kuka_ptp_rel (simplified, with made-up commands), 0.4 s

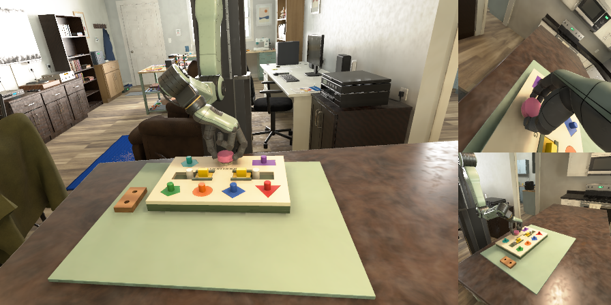R joints 6 5 106 40 -111 -82, 462 81 75, 0 0 -100, -2 100 0, 45, tips 20 23 148, 31 88 150, 8 87 150, -14 52 68. Torso joints 813. Base. Camera 1224 211 426, -90 -14 -41, -12 99 -7

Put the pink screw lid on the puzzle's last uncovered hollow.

PTP_REL {A1 -0.12, A2 -0.09, A3 -0.74, A4 -0.21, A5 0.70, A6 -0.47}
GRIP(30.4)
